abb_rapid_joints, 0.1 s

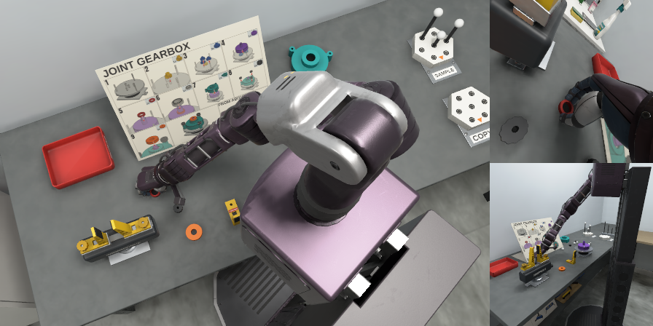R joints 42 -1 -108 42 17 -16 57, 432 98 13, 0 -1 -100, 70 71 0, 25, tips 13 20 104, 20 57 105, 5 57 105, -8 34 55, -18 33 50. Torso joints 926. Base. Camera 25 157 1207, 22 -23 -95, -73 -69 0
MoveAbsJ [41.6,-1.1,-108.0,41.9,17.2,-15.7,56.7], vmax, fine, tool0;
g_MoveTo 24.6;
Set_thumb [12.5,20.1,104.4];
Set_index [19.9,57.2,105.4];
Set_middle [5.2,57.4,104.9];
Set_ring [-8.1,34.3,54.9];
Set_little [-18.1,32.7,49.6];
Set_torso [926.1];
Set_base [0.0,0.0,0.0];

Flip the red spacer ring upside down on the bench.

MoveAbsJ [41.5,-1.2,-108.0,41.7,17.2,-15.6,56.6], vmax, fine, tool0;
g_MoveTo 8.8;
Set_thumb [13.5,29.1,102.4];
Set_index [19.4,53.5,104.5];
Set_middle [5.2,54.4,103.9];
Set_ring [-8.1,34.3,53.0];
Set_little [-17.3,32.7,48.0];
